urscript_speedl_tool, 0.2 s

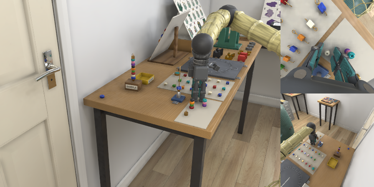R 246 545 1110, 0 100 0, -7 0 -100, 34. Base. Camera 569, 0 43 90, 100 1 0

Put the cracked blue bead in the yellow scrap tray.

speedl(in_tool([-0.017, -0.002, -0.073, -0.01, -0.17, 0.00]), a=5)
rq_move(178)
set_base([0.000, 0.000, 0.00])
